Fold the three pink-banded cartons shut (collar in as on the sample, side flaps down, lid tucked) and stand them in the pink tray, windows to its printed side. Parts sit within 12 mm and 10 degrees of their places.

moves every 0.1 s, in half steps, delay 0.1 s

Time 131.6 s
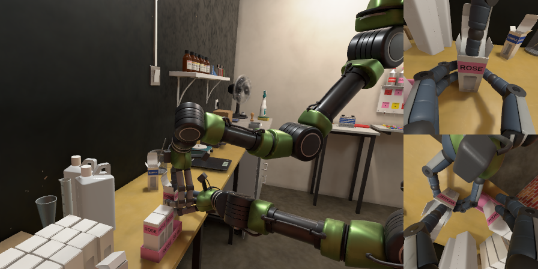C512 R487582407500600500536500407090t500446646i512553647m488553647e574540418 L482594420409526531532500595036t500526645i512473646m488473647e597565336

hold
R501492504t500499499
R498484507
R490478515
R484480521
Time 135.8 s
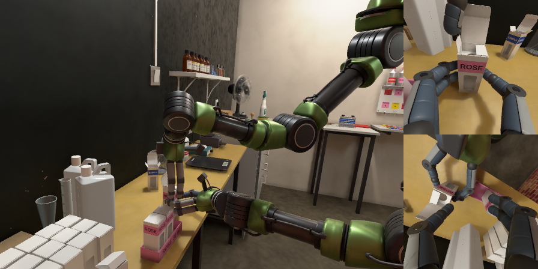C512 R482576403500600500526500403063t500460645i512540647m488540647e567533415 L482594420409526531532500595036t500526645i512473647m488473647e597565336

R512524530500496500500t500504500i500497500m500497500
R516522537500492500500t500499500i500499500m500499500
R516514529499482501500t500499500
R517506517500472500500i500501500m500501500
R512484489500462500500
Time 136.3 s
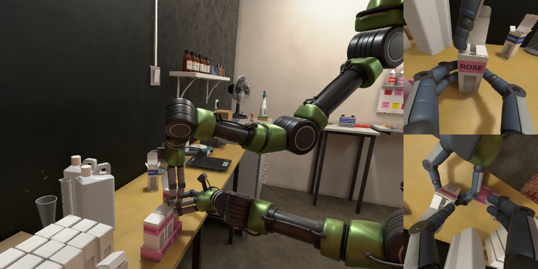C512 R483580407500600500529500404059t500462645i512537647m488537647e569536418 L482594420409526531532500595036t500526645i512473647m488473647e597565336

R508468465500458500500
R502466462500466500500
R502476473
hold
hold
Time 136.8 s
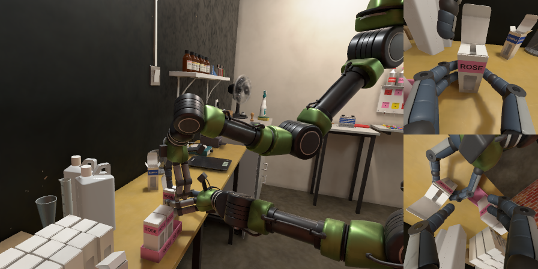C512 R484576403500600500550500413060t500461645i512538647m488538647e572539417 L482594420409526531532500595036t500526645i512473647m488473647e597565336

hold
R476498501499484501500t500504500i500496500m500496500
R448498506499466501500t500512500i500488500m500488500
R424504531499454501500t500512500i500488500m500488500
R421510559501450501500t500512500i500488500m500488500
